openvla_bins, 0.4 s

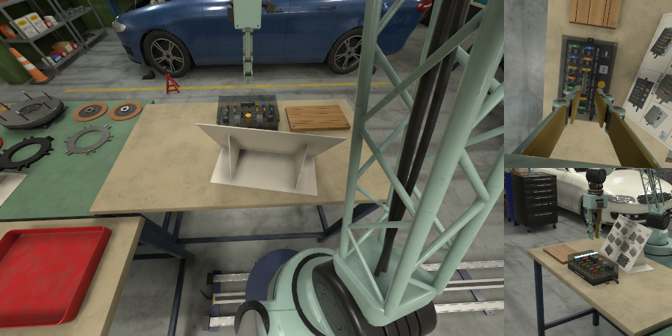R -17 -379 682, -1 57 82, 4 82 -57, 32. Camera 583, 0 -58 -82

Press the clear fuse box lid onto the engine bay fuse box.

139 139 84 128 128 128 46
